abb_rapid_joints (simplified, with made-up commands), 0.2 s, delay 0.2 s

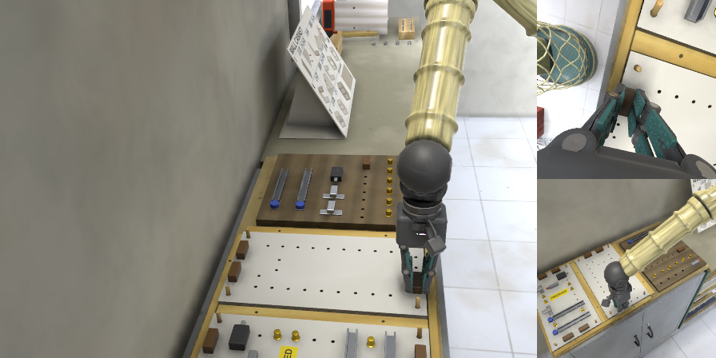R joints 135 19 50 117 -56 -57 -10, 598 18 55, 0 0 -100, 99 -14 0, 16. Torso joints 547. Base. Camera 770 837 777, 8 -85 -52, -100 -4 -9
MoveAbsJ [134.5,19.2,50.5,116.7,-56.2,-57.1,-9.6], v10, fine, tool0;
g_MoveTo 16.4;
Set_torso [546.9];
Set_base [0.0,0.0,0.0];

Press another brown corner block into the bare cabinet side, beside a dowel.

MoveAbsJ [134.7,19.8,51.1,116.8,-56.0,-57.8,-9.7], v20, fine, tool0;
g_MoveTo 0.0;
Set_torso [544.7];
Set_base [0.1,0.0,0.0];
